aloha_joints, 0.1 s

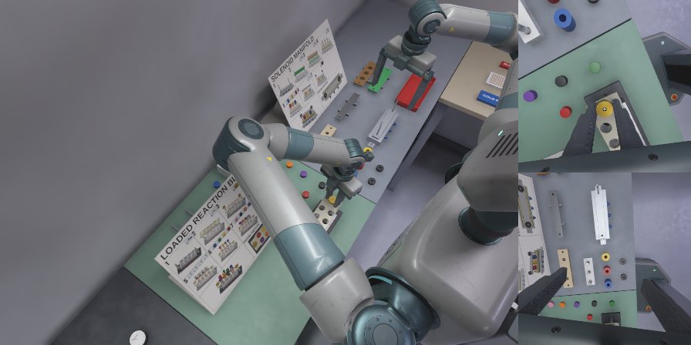R joints 101 81 -82 129 -77 103 -36, 405 -433 323, 0 0 -100, -100 8 0, 128. L joints 98 -10 -118 114 -95 60 -156, 355 -131 89, 0 0 -100, -99 16 0, 28. Torso joints 812. Base. Camera 153 405 1095, 38 -37 -85, -71 -70 -1
[1.706, -0.183, -2.054, 1.982, -1.659, 1.052, -2.717, 0.22, 1.767, 1.417, -1.440, 2.257, -1.342, 1.800, -0.623, 1.00, 0.812, 0.000, 0.000, 0.000]

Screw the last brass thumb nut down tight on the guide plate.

[1.706, -0.183, -2.054, 1.981, -1.657, 1.052, -2.727, 0.30, 1.767, 1.417, -1.440, 2.257, -1.342, 1.800, -0.623, 1.00, 0.812, 0.000, 0.000, 0.000]
